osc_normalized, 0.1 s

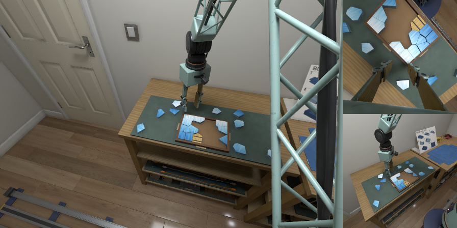R 680 278 86, -1 -1 -100, -61 79 0, 61. Camera 57 230 674, 66 17 -73, 25 -97 0

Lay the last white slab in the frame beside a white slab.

[0.041, 0.061, -0.006, -0.005, 0.001, -0.228, 0.30]
